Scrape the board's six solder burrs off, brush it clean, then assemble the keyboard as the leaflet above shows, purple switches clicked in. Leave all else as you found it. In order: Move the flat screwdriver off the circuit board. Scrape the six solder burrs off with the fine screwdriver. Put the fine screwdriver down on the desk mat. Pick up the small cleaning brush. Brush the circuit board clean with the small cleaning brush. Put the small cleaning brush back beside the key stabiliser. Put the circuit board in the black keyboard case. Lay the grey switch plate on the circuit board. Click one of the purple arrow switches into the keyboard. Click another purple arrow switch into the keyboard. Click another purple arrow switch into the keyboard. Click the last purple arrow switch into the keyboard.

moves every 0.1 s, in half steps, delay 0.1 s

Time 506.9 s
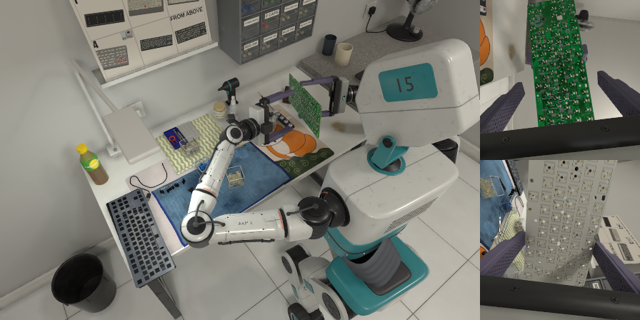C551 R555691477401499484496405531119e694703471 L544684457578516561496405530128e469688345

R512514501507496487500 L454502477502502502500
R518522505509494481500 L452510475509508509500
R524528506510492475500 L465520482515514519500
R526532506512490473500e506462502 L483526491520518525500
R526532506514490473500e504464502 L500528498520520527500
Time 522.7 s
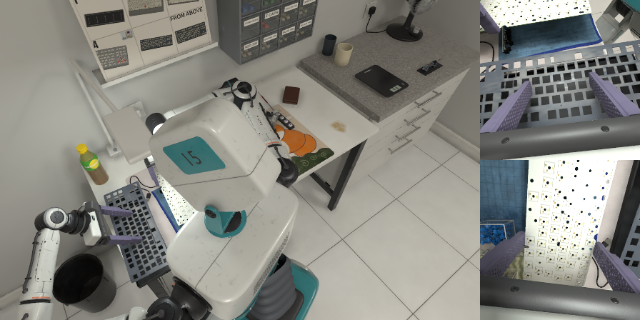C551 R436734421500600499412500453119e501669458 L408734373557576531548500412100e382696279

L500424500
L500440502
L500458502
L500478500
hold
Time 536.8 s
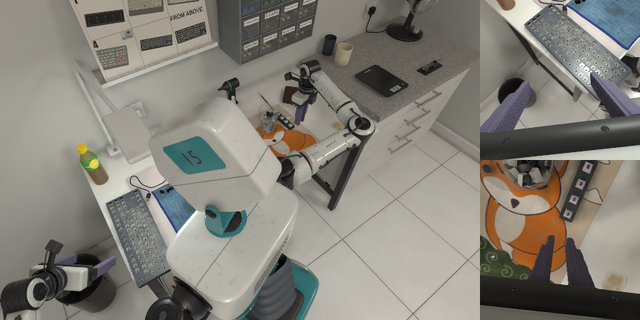C551 R563738497499600500571501570020e593681429 L392715336504581558600500494104e409685229

R458536531500520498500 L495494490498494500500
R483534511 L495496492500494500500
R496522500502502500500 L500498494
hold
hold
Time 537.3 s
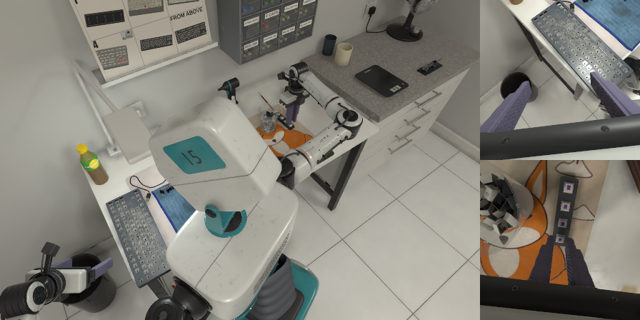C551 R556746504500600500583500556020e588683437 L391713333500582558600500500104e411685227

hold
R500510500
R502518500
R502520500
R500516500
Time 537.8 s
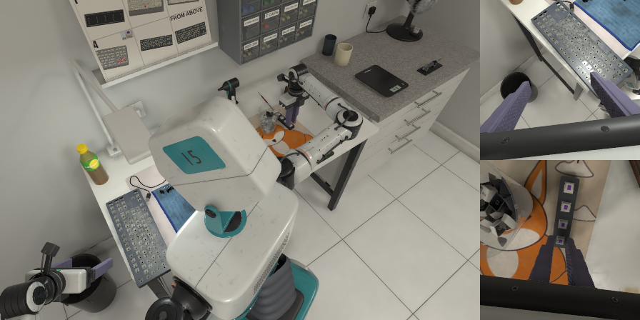C551 R556748504500600500583500556020e588683436 L391713333500582557600500500104e411685227

hold
R500502500
hold
hold
R500500500500500500480
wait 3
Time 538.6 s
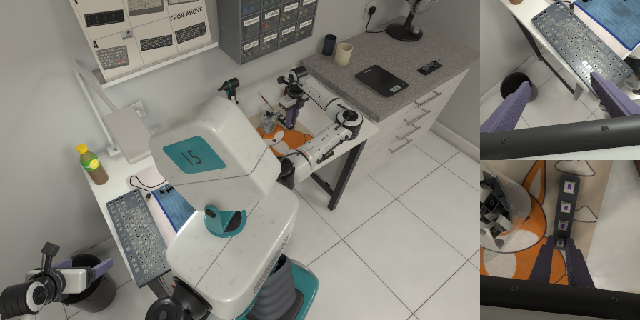C551 R556750504500600500583500556020e588683436 L391713333500582557600500500104e411685227

hold
hold
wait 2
R500488500
R500474500
R502456500500498500500
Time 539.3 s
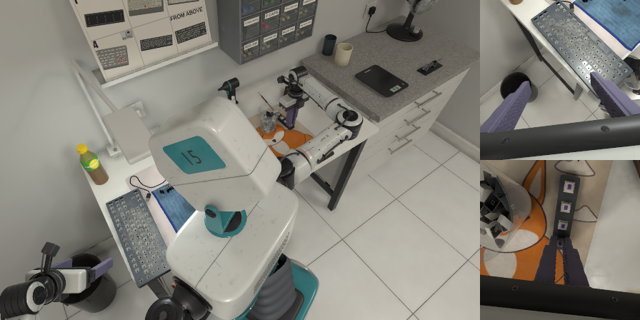C551 R556749504500600500583500556011e588683436 L391713333500582557600500500104e411685227

R510444493500494500500
R536452472498480500500
R557468450498464500500e537500447
R530482438500454500500e535502448
R483490433498450500500e523500460
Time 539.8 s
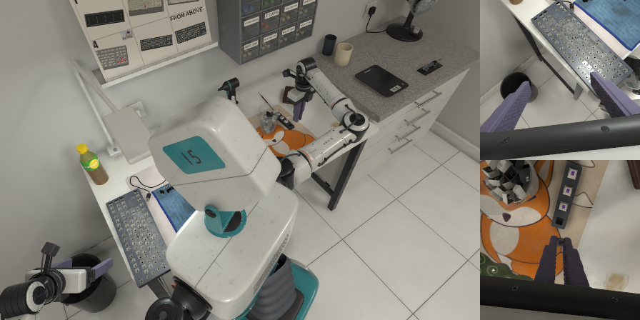C551 R563737498500600500573500569011e593682430 L391713333500582557600500500104e411685227

R437490434498450500500e512486475
R407490434498450500500e502482494
R393490435498448500500e491490515
R390492439496448500500e484502531
R388494445496448502500e473512548
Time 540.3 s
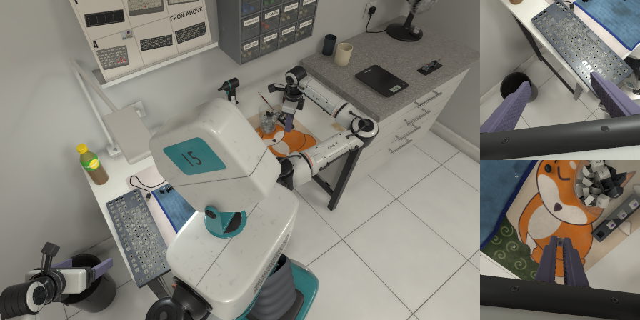C551 R549734482501600501537499593011e595680425 L391713333500582557600500500104e411685228

R385494452498448502500
R381494460498448500500
R379496466498448500500
R380496470498450502500
R380496474498450502500
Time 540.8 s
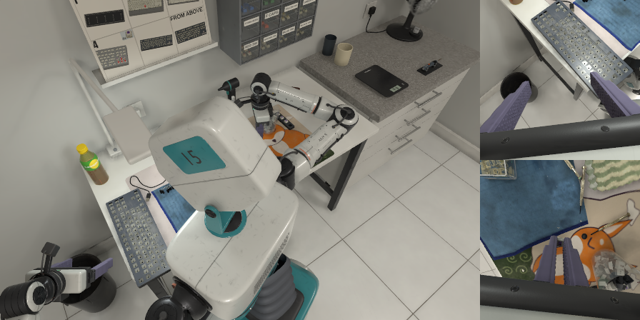C551 R514732467501600500482500598011e582682443 L391713333500582557600500500104e411685227

R380498474498448500500
R380498474500450500500
R382496474500450502500
R382496474500448502500e382506538
R382498470500448502500e381494526
